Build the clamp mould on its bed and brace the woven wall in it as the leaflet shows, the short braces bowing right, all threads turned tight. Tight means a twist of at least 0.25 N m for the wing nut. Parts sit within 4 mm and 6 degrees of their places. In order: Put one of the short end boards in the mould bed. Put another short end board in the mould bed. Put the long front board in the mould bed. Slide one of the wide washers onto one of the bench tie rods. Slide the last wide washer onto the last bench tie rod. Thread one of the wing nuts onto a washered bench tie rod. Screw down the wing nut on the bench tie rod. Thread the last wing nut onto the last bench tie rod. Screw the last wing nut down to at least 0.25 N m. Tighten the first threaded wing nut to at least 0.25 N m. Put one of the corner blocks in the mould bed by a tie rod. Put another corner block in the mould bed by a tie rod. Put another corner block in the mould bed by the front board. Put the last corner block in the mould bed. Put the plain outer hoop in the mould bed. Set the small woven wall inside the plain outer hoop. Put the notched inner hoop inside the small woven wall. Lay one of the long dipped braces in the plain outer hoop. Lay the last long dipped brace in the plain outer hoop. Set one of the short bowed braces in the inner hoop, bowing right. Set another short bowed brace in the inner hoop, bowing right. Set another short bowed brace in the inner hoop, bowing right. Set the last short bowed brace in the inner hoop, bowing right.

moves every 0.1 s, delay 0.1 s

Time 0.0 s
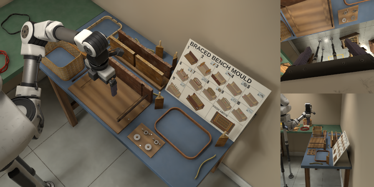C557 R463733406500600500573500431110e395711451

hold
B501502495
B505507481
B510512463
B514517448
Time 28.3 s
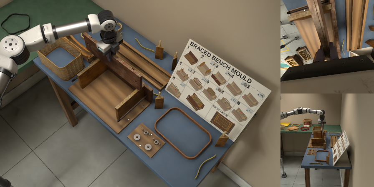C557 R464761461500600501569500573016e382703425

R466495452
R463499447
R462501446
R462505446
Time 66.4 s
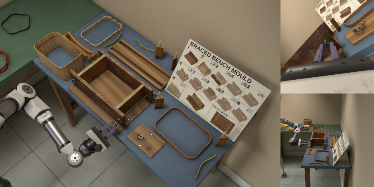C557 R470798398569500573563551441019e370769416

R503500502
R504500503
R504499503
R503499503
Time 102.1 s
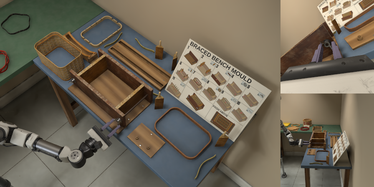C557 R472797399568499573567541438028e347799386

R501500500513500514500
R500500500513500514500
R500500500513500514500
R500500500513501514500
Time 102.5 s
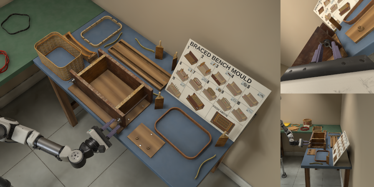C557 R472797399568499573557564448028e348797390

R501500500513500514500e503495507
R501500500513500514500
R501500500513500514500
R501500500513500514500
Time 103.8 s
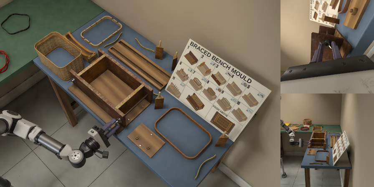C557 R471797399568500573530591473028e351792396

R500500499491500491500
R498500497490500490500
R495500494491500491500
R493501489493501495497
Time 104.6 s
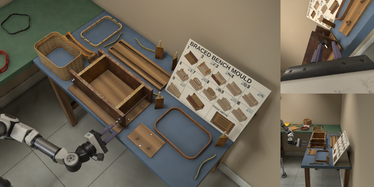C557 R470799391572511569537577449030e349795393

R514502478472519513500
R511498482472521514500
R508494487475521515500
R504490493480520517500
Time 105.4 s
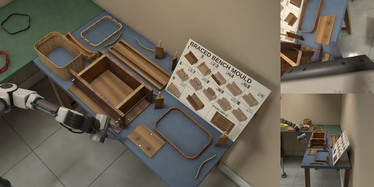C557 R476793383568573504469534411030e354769417

R482463524510506538500
R476461524510501538500
R472465513503500534500
R471473500494501528500
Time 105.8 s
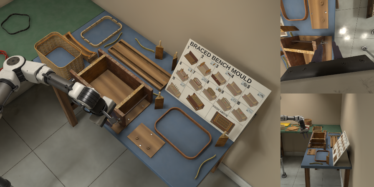C557 R468778392523597510447521418030e374736427

R477490493492501519500
R486505491495500510500
R494509493498500504500
hold
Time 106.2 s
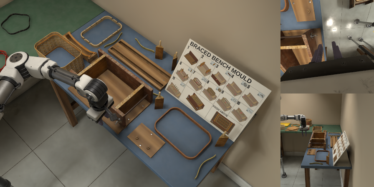C557 R460774389500600501444501417030e380730427

R499501500e500498500
Re500498500
hold
hold
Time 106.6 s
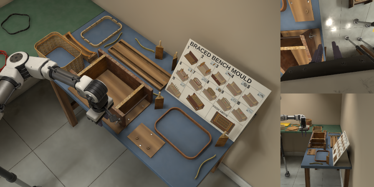C557 R459775389500600501444501417030e380730427

B506502499
B516505497
B527508494
B538512492
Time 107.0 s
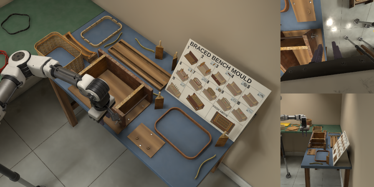C557 R462774391500600501443501418030e382730429

B547515491
B555517489
B560518488
B564519487
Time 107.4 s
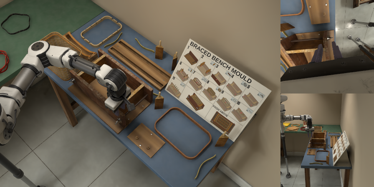C557 R479775403500600501441501419030e398730442

B565519487
B564519487
B561519488
B556517489
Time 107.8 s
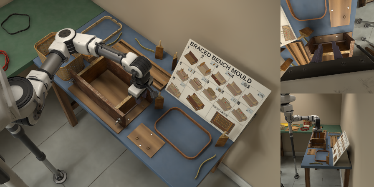C557 R502775417500600501438501422030e422730459

B549515490
B541512491
B531510493
B520506496
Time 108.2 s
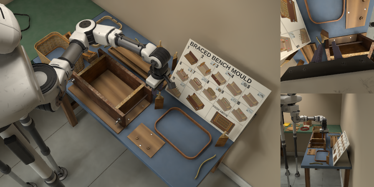C557 R519775428500600501436501423030e441730473

B508503499
hold
hold
hold
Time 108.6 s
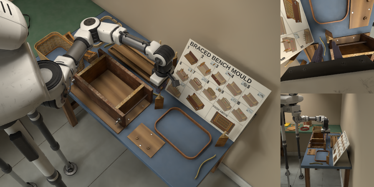C557 R521775429500600501435501424030e446730476

hold
hold
hold
R499513500500499500500
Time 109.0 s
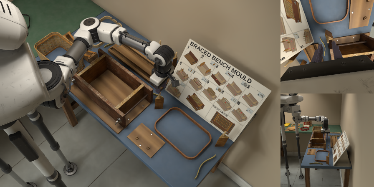C557 R521775429500600501435501424030e446730476

R498526500
R498528500499499500500
R499520500
R499511500
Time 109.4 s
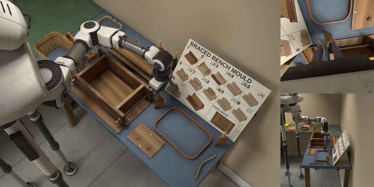C557 R521785429500600500436500423030e444736476

hold
hold
R500500500500500500470
hold
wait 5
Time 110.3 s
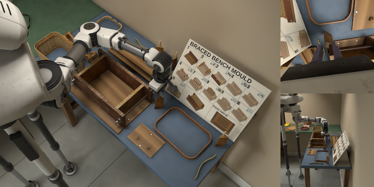C557 R520786429500600500436500423030e444736476

hold
hold
hold
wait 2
R500489500
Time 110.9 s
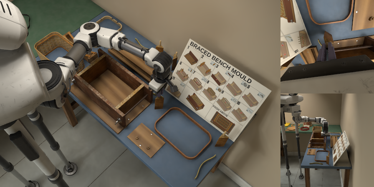C557 R520786429500600500436500423007e444736476

R500476500e501485502
R500462500e503474502
R500453500e503458502
R500445500500501500500e502452500
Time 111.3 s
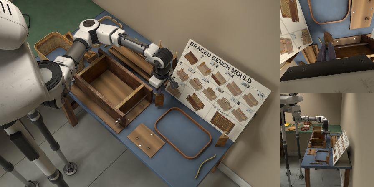C557 R520777429500600500436500423007e445731476

R499441501500504500500e498446498
R492451504500518500500e490461500
R483466508500533500500e479468502
R477482511500542500500e474482504
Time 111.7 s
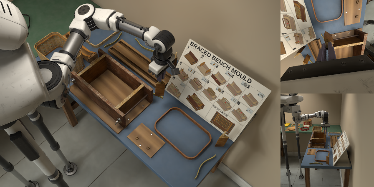C557 R519754430500600501428501430007e443711476

R476490512500544500500e474494505
R476496512500545501500e472495505
R476499512500545501500e472499505
R475500512500544500500e470496503
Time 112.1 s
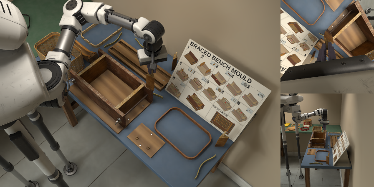C557 R509749435500600500401500486007e432706478

R475501512500544500500e469498503
R475502513500540500500e472506503
R477504511500535500500e473506502
R481507509500526500500e476497499
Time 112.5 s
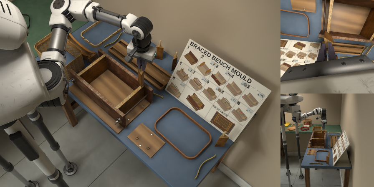C557 R499749440500600500411500546007e419706479

R487509506500517501500e483497499
R494506503500508501500
R498503501
hold
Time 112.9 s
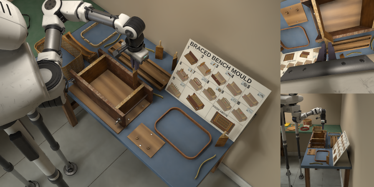C557 R493752442499600500427499568007e412706479

hold
R503511500500500499500
R506522500
R506530501e502514503
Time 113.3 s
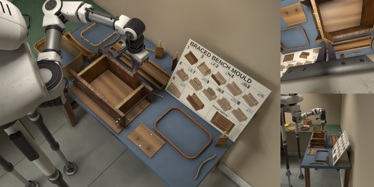C557 R493755442500600500427500569007e412707479

R505534501e503513502
R503540500501500499500
R502542500
R501535500500500499500
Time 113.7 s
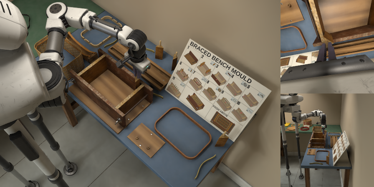C557 R495771443501600501427500569007e414714481

R502526500
R504517500500500499500
R505511500
R504507500
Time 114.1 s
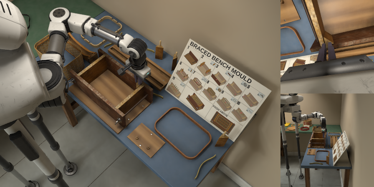C557 R496781443502600501427501569007e414721481

R502505500e502500500
Re499497500
hold
hold
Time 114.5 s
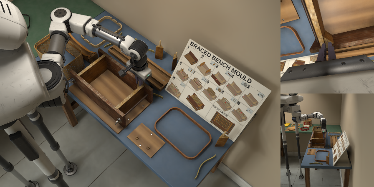C557 R497783443501600501427500569007e415721481

hold
R501500500500500500522
hold
hold
hold
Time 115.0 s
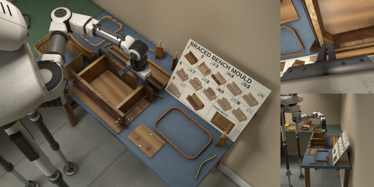C557 R497783443501600501427500569007e416721481

hold
hold
hold
hold
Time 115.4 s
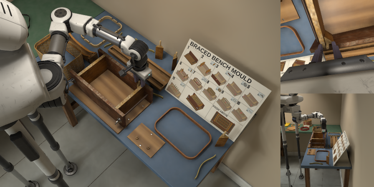C557 R497783443501600501427500569029e416721481

R499490500
R500480501500499500500
R504479509500491500500
R508485520500481500500
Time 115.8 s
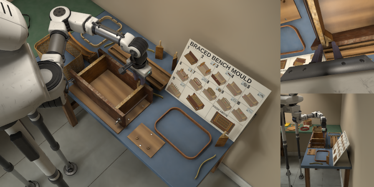C557 R497777443501600501426500567029e415719481

R511491528499471500500
R513494532499464500500e500493500
R514496532500459500500e503493500
R513498531500458500500e504495500
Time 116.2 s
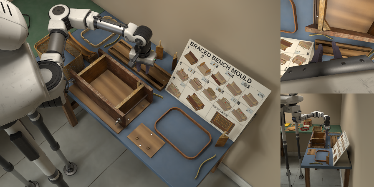C557 R502773455501600501404501529029e415717481

R512500529500457500500e504498500
R511499528500457500500e505497500
R510498527500458500500e508496499
R510498526500458500500e509495499
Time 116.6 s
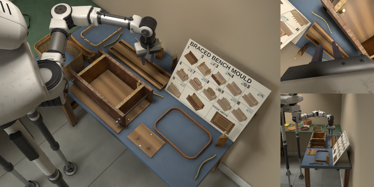C557 R507773467500600501406501467029e417715481

R511499526500457500500e509497499
R511499526500457500500e508498500
R510499525500457500500e508500500
R510499525500458500500e510497499
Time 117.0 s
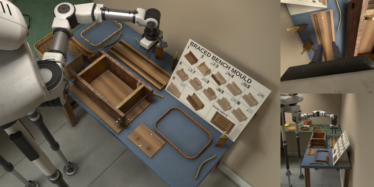C557 R511772478500600501443500418029e421714480

R510500526500458500500e511499499
R512498527500457500500e512497498
R512498528500457499500e512496498
R512499529500458500500
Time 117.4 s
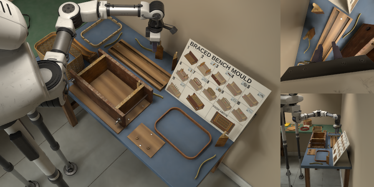C557 R516772490500600500502500400029e426713480

R513499531500459500500
R513502532500461500500
R512504530500467499500e518501497
R511507525500475499500
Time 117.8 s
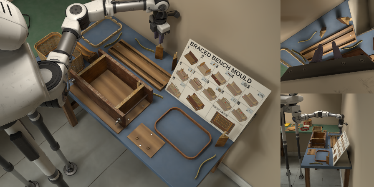C557 R521772503500600500557500418029e433714479

R507512515501485500500
R503517506501494500500
R501512501
R499504500500500500500
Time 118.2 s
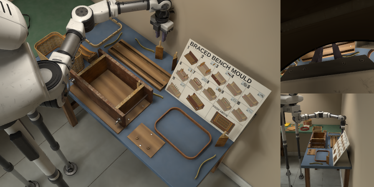C557 R523778508500600500571500430029e438716478

hold
R500500500
R500502500
R500510501
R500518501501499500500
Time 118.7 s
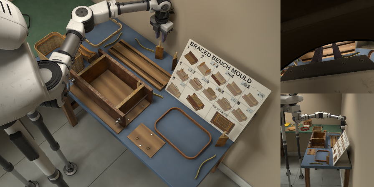C557 R523778508500600500571500430029e438717478

R500520501
R500515500
R500508500
hold
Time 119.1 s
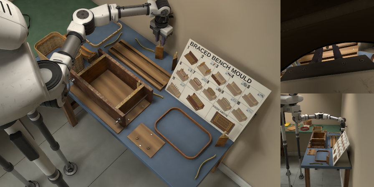C557 R523785508500600501572501430029e438721478

hold
R500500500500500500470
hold
hold
hold
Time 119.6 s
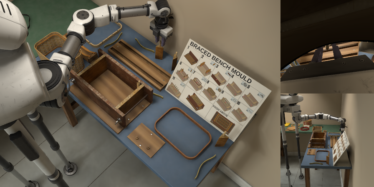C557 R523786508500600501572501430029e438721478

hold
hold
hold
hold
R500489500e501492500
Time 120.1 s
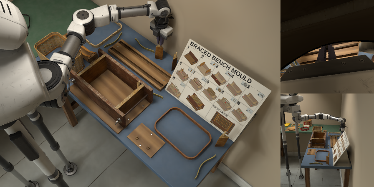C557 R523786508500600501572501430007e438721478

R500477500e502485500
R498465499e499481500
R495458496500499500500e495479500
R485453493500497500500e484475501
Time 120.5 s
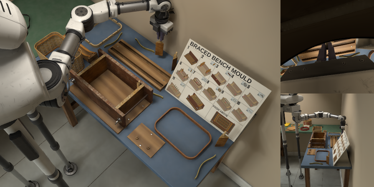C557 R523775508500600501572501431007e438716478

R475451490499496500500e472472501
R461462485499495500500
R451475480500494500500
R445486477500493500500e440487499
